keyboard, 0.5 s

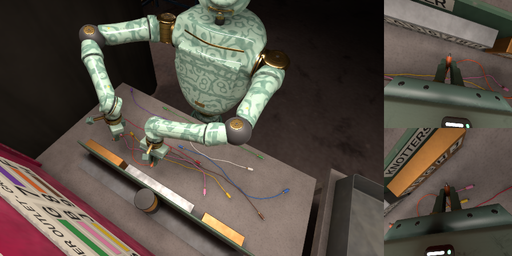R -332 737 391, -19 97 -15, -55 2 83, 12. L -145 747 274, -15 94 -29, -88 0 47, 12. Base. Camera 842, 3 85 52, 100 -4 0

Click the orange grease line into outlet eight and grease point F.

R> d25 f8 s26 i1 q20 x11 L> a17 f24 w3 e2 x12
